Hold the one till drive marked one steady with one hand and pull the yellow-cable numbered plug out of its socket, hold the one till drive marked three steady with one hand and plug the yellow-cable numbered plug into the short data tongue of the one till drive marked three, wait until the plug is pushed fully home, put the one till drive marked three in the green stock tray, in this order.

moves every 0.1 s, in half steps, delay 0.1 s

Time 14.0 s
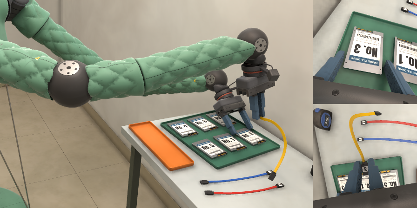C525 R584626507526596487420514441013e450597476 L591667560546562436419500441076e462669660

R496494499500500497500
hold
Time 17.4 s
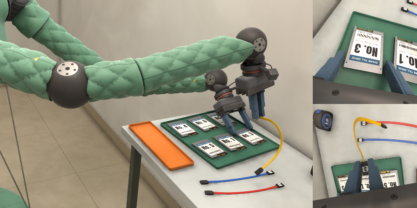C525 R584626507527595487421515441013e450597475 L591667561546562436419500441076e462669660

hold
hold
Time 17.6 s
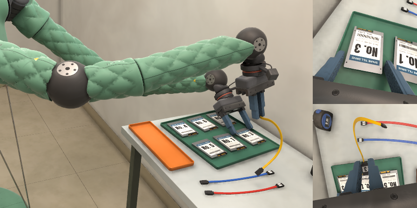C525 R584626507527595487421515441013e450597475 L591667561546562436419500441076e462669660

hold
L498496499500500500460
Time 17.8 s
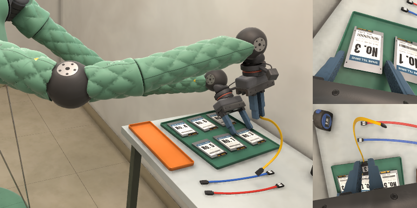C525 R584626507527595487421515441013e450597475 L591667561546562436419500441076e462669660

L498496499500500500460
L498496499500500500460
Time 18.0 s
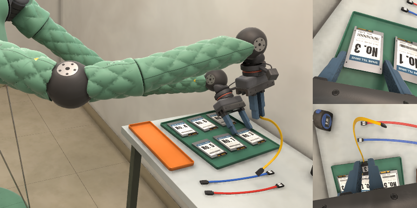C525 R584626507527595487421515441013e450597475 L591667561546562436419500441069e462669660

L496496499500500500490
L496490499500500500490
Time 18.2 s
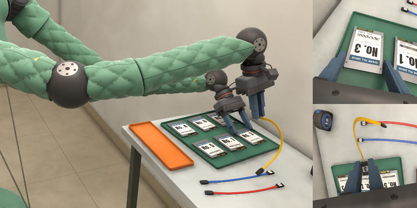C525 R584626507527595487421515441013e450597475 L591667561546562436419500441069e462669660

L498480499501500498490
L497462498e512488481
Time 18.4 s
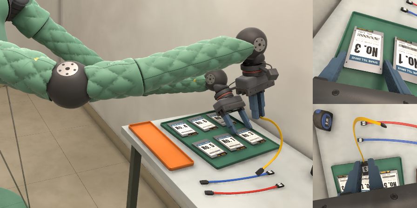C525 R584626507527595487421515441013e450597475 L591666561546562436419500441069e462669660

L494444495e516482480
L490428490e520476480
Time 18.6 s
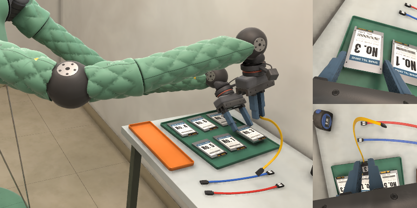C525 R584626507527595487421515441013e450597474 L591662560547562437419500441069e463668660

L488414483502500497500e525470481
L481410475504500495500e524470479
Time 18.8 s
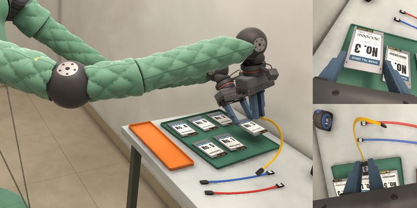C525 R584626507527595487421515441013e450597474 L590654559547562437419501441069e465666659

L473408466505500494500
L465416454505500494500
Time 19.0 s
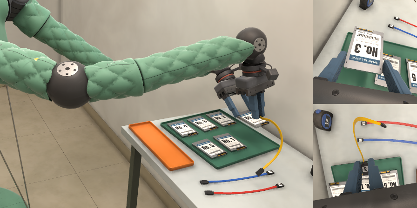C525 R584626507527595487421514441013e450597474 L588645557548562438419503441069e467663658

L460426448505500494500
L454436439502500494500
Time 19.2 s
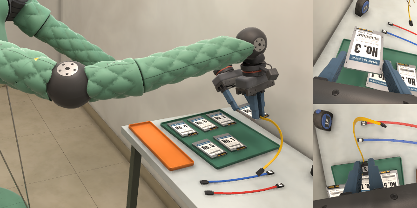C525 R584626507527595487421515441013e450597474 L584637552550562439419506441069e469660657

L451446436502500494500e510490455
L449458432504500495500e507494452
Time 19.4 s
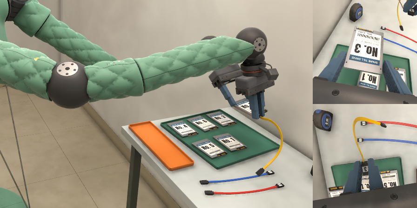C525 R584626507527595487421515441013e450597475 L580631545551561440420509441069e470658654

L451466436504502495500e506496454
L458476447504500495500
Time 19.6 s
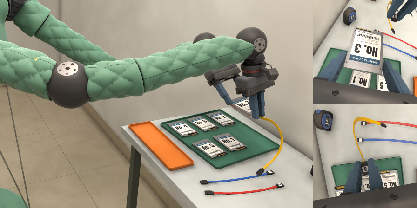C525 R584626507527595487421515441013e450596475 L575627538552561441420511441069e471658650

L467482458502500497500
L476488469
